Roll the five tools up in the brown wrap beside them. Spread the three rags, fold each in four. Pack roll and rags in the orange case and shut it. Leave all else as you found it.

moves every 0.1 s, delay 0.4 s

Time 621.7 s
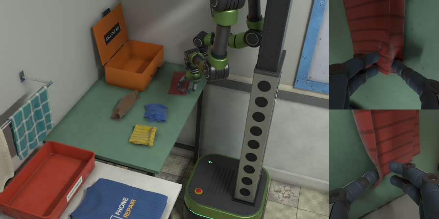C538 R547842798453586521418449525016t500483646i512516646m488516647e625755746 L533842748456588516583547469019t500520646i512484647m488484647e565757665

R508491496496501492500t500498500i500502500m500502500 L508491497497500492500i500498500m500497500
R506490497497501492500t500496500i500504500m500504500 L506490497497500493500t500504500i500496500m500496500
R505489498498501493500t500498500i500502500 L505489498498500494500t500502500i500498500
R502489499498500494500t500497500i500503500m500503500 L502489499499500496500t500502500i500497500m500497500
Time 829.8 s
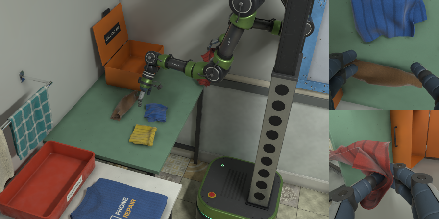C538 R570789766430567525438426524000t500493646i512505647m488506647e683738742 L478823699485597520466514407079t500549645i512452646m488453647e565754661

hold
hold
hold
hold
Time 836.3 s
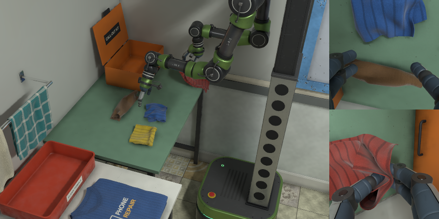C538 R538818779453587517419450530000t500493646i512505647m488506647e632758749 L478823699485597520466514407079t500549645i512452646m488453647e566754661

hold
hold
hold
hold
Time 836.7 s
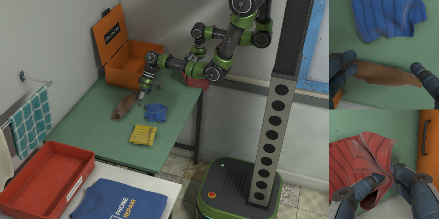C538 R540819778453587517419450530000t500493646i512505647m488506647e635757748 L478823699485597520466514407079t500549645i512452646m488453647e566754661

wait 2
R505500500500499500500
R508501500500498501500
R511502500501497501500
R513503499501497501500
R514504499500497500500
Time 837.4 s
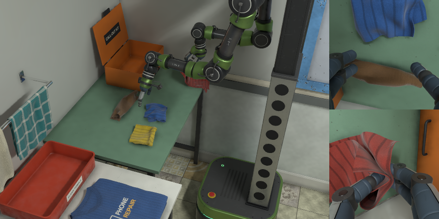C538 R540819778453587517419450530000t500493646i512505647m488506647e635757748 L478823699485597520466514407079t500549645i512452646m488453647e566754661

R514504499500496500500
R514505499500496500500
R514505499500496501500
R514505499500497501500
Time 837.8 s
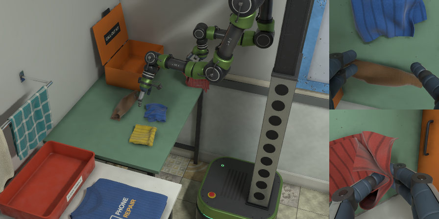C538 R543820778452586516418449527000t500493646i512504647m488506647e638757747 L478823699485597520466514407079t500549645i512452646m488453647e566754661

R515506499501497501500
R515507499501497501500
R516508499501497501500
R516508499500497501500
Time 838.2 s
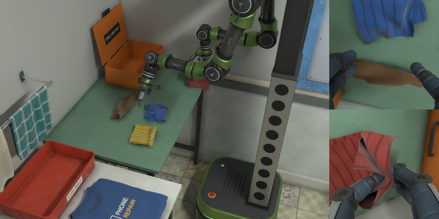C538 R548822778451586514417449524000t500493646i512504647m488506647e642756745 L478823699485597520466514407079t500549645i512452646m488453647e566754661

R515509499500497501500
R515509499500497501500
R514510499501497502500
R514510498501497502500
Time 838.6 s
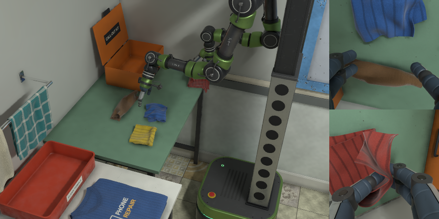C538 R553824777450586513417448520000t500493646i512504647m488506647e647755743 L478823699485597520466514407079t500549645i512452646m488453647e566754661

R514511498
R513510498500498502500
R513510498500497502500
R512510498500497502500
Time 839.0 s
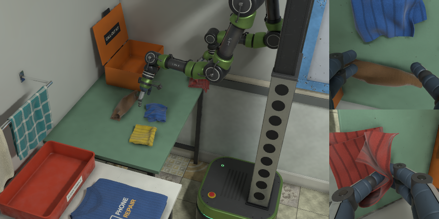C538 R558828777448585511417447517000t500493646i512504647m488506647e650754741 L478823699485597520466514407079t500549645i512452646m488453647e566754661

R512511499500498502500
R511511499
R510510499501499502500
R509509499
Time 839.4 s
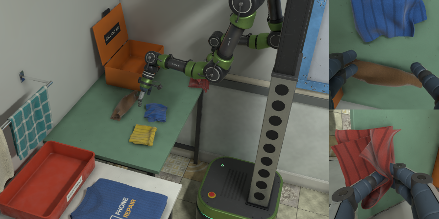C538 R563832776445583509418445514000t500493646i512504647m488506647e654752737 L478823699485597520466514407079t500549645i512452646m488453647e566754661

R509509498501499502500
R508509498
R508508498500500501500
R505505499
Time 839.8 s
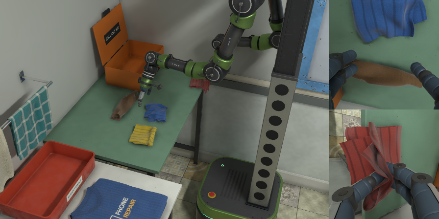C538 R566836776444582508419443513000t500493646i512504647m488506647e656752736 L478823699485597520466514407079t500549645i512452646m488453647e566754661

hold
hold
hold
hold
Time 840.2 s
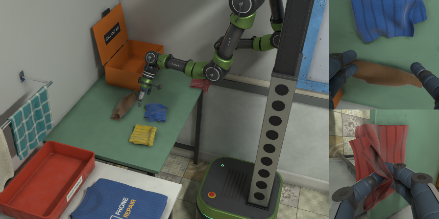C538 R569839775442581509420442512000t500493646i512504647m488506647e657751734 L478823699485597520466514407079t500549645i512452646m488453647e566754661

hold
Rt500523487
Rt500518490i500486493m500486493
Rt500505496i500498497m500497497
Rt500494499i500508499m500506499
Rt500491500i500510500m500508500
Rt500491500i500509500m500509500
Rt500495500i500505500m500505500
Rt500499500i500501500m500501500
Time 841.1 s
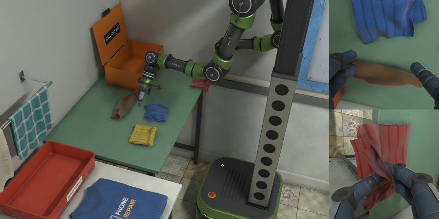C538 R569840775442581509420442512000t500493646i512505647m488506647e657751734 L478823699485597520466514407079t500549645i512452646m488453647e566754661

R501500500500500501500t500497500i500504500m500504500
R502499500t500496500
R504498499500501502500
R506497498501502503500t500490500i500510500m500510500
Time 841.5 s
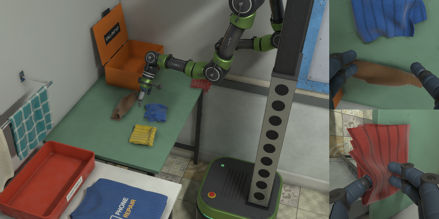C538 R569840775442581509420442512013t500484645i512514646m488514646e657751734 L478823699485597520466514407079t500549645i512452646m488453647e566754661

R509497497501502505500t500497500i500504500m500504500
R511499496501503506500t500491500i500510500m500510500
R511500496501504507500t500497500i500503500m500503500
R510503495501504507500t500489500i500511500m500511500
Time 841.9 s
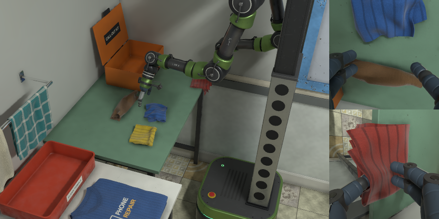C538 R570839775441581509420441512020t500481645i512518646m488518646e657750733 L478823699485597520466514407079t500549645i512452646m488453647e566754661

R508506495502504508500t500497500i500503500m500503500
R505509495502503509500t500490500i500510500m500510500
R503510496502502509500t500497500i500503500m500503500
R501511496502501509500t500490500i500510500m500510500
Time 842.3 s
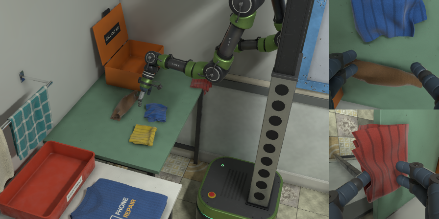C538 R573839774437576512425436514037t500473645i512526647m488526646e661748729 L478823699485597520466514407079t500549645i512452646m488453647e566754661

R499511497502501508500t500498500i500503500m500503500
R498510498502500507500t500491500i500510500m500510500
R499508498501500505500t500485500i500516500m500516500
Rt500484500i500516500m500516500
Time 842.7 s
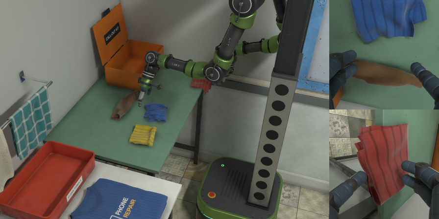C538 R574841773430569516432428515053t500464645i512534647m488534646e664746727 L478823699485597520466514407079t500549645i512452646m488453647e565754661

Rt500489500
R501500500500500501500
Rm500502500
hold
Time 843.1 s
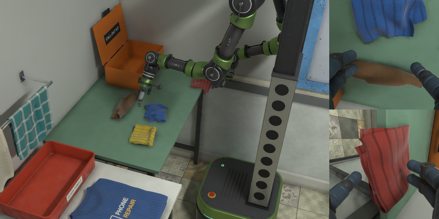C538 R573845772424563518439422514073t500454646i512545647m488545647e664746726 L478823699485597520466514407079t500549645i512452646m488453647e565754661

hold
R498502500t500499500i500501500m500501500
R495504500500501501500t500498500i500503500m500502500
R491507501501501502500
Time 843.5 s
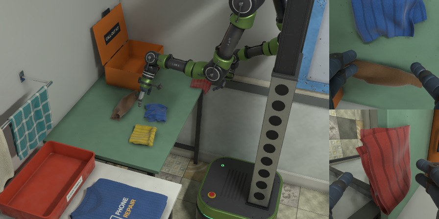C538 R573846772423562518440421514094t500444646i512555647m488555647e663746726 L478823699485597520466514407079t500549645i512452646m488453647e565754661

R489508502501501503500
R486506504
R485504505500501502500
R484502505
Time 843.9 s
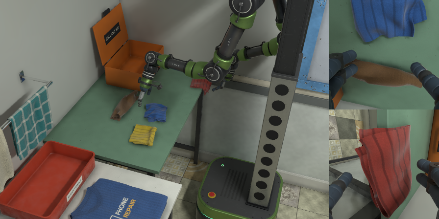C538 R572847772423561519441421514097t500443646i512556647m488556647e663747727 L478823699485597520466514407079t500549645i512452646m488453647e565754661

R483501505
R483500505
R483500506
R487500505
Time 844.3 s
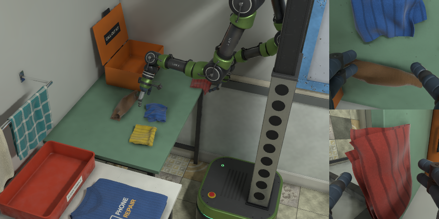C538 R567849774421559520443419514098t500442646i512557647m488557647e661749731 L478823699485597520466514407079t500549645i512452646m488453647e565754661

R490500504t500502500i500497500m500498500
Rt500506500i500496500m500496500
R500498500t500503500i500498500m500497500
R503497499t500504500i500497500m500497500
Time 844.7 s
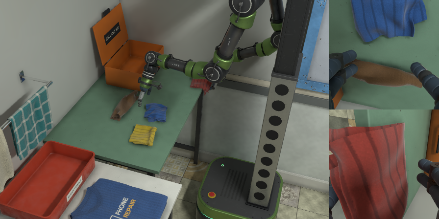C538 R561849776421558520443419515098t500442646i512557647m488557647e657751735 L478823699485597520466514407079t500549645i512452646m488453647e565754661

R505496498t500510500i500491500m500491500
R506497498500500499500t500502500i500499500m500498500
R507497498t500509500i500493500m500493500
R507497498t500498500i500499500m500501500
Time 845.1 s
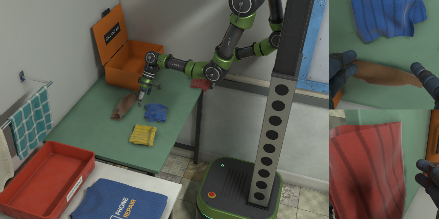C538 R559849777421559520443419515091t500446646i512555647m488554647e655752736 L478823699485597520466514407079t500549645i512452646m488453647e566754661

R507498497t500500499i500497500m500498500
R507498497t500498500
R507498497t500502500i500497500m500497500
R507497498t500506500i500496500m500496500
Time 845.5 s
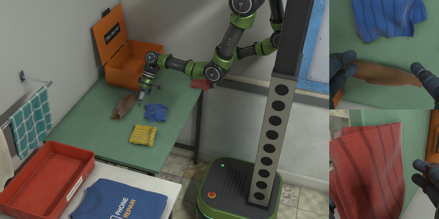C538 R561848776422559520442419515077t500454646i512548647m488548647e657751735 L478823699485597520466514407079t500549645i512452646m488453647e566754661

R507497498500500499500t500503500i500497500m500497500
R507496498t500504500i500497500m500497500
R506496498t500510499i500492499m500491499
R506496498t500504500i500495500m500495500
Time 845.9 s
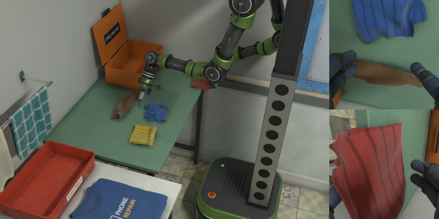C538 R563847775422559520442420515077t500453645i512546647m488546647e658750734 L478823699485597520466514407079t500549645i512452646m488453647e566754661

R506496498t500506500i500495500m500495500
R506496498t500501500i500497500m500497500
R506496498500500499500t500505500i500496500m500496500
R505495498t500512498i500491499m500491499
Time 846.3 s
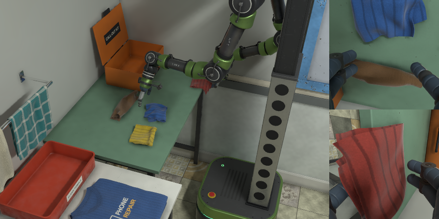C538 R565846775423560520442420515062t500461645i512540646m488540646e660749732 L478823699485597520466514407079t500549645i512452646m488453647e566754661

R504494499t500501500i500499500m500499500
R503494499t500508499i500492499m500492499
R503494499t500496501i500500501m500501500
R502494499499500499500m500501501
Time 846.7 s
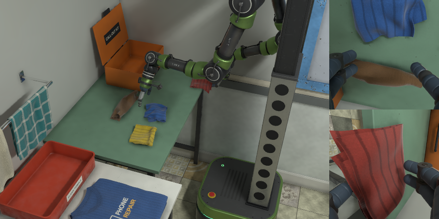C538 R567845774423561520441420515054t500465645i512536646m488536646e662748731 L478823699485597520466514407079t500549645i512452646m488453647e565754661

R501495500
hold
hold
hold
